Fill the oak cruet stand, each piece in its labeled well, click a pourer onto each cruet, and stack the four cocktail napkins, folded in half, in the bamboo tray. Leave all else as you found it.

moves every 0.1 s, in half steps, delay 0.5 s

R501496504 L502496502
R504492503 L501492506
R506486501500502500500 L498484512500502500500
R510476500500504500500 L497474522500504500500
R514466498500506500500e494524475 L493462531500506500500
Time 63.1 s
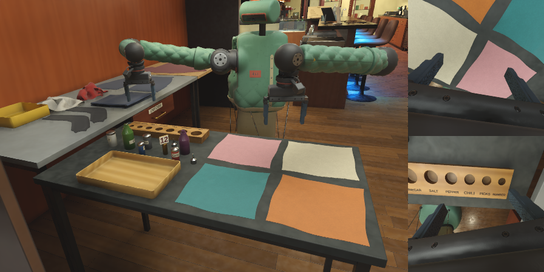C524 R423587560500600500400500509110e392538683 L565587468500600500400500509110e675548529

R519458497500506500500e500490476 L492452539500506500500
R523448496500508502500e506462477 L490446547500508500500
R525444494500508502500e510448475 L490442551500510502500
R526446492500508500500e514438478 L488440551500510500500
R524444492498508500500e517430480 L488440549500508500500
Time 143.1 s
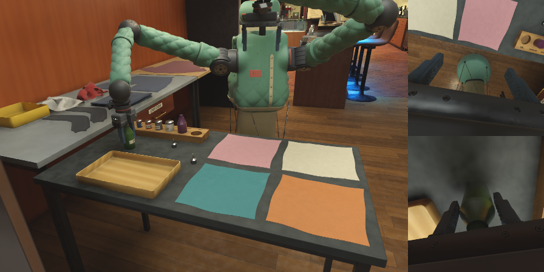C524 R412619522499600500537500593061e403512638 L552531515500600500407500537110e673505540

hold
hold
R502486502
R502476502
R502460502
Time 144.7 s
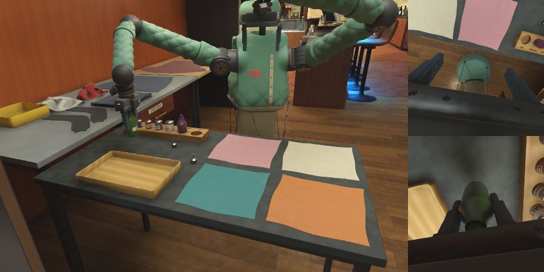C524 R419604521499600500537500593050e405506641 L552531515500600500407500537110e673505540

R571494501
R571494501
R571494499
R573494500
R573494500
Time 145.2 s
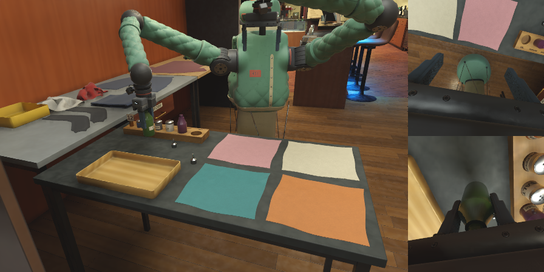C524 R438604521499600500537500593050e409501636 L552531515500600500407500537110e673505540

R573496501
R571494501
R571494501
R568494505
R563494512
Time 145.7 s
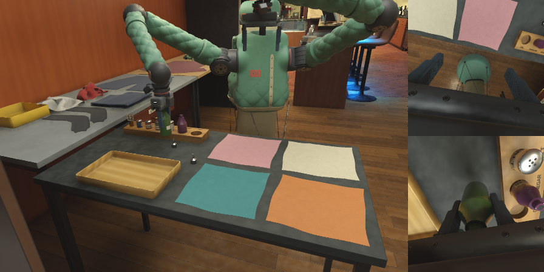C524 R454603520499600500537500593050e415494629 L552531515500600500407500537110e673505540

R554494527
R546494542
R538494557
R531496560
R524504550
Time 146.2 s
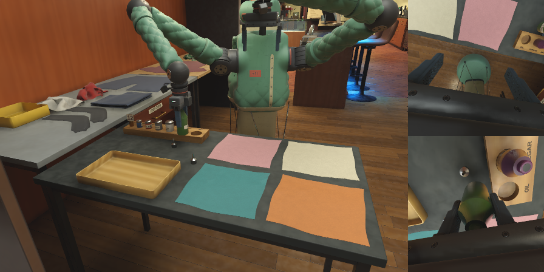C524 R474603520499600500537500593050e423489620 L552531515500600500407500537110e673505540

R517514535
R507518517500500498500
R503518507
hold
R502500502
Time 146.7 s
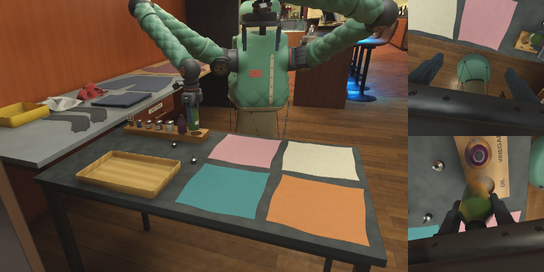C524 R485604532500600500537500593050e425484623 L552531515500600500407500537110e673505540

hold
hold
hold
R502498500
R502500500
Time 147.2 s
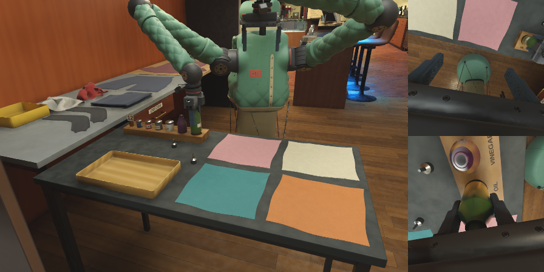C524 R486608535501600500537500593050e424485623 L552532515500600500407500537110e673505540

R502500502
R502500502
R502502502
R502502502
R502502502
R502502502
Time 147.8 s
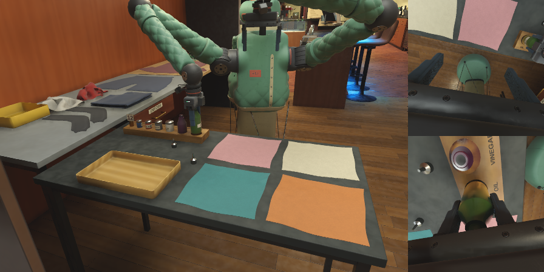C524 R486609535501600500537500593050e424485622 L552531515500600500407500537110e673505540

R502504502
R502504500
R502502500
R502502502
R502504502
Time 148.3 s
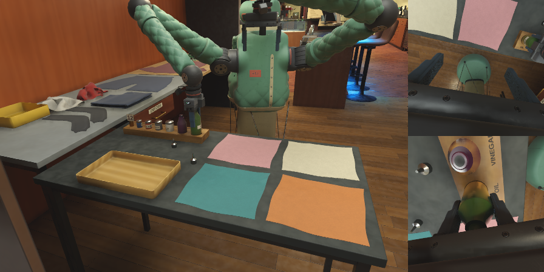C524 R486611535501600500537500593050e424486622 L552531515500600500407500537110e673505540

R502504502
R502504502
R502502502
R502502502
R502502502
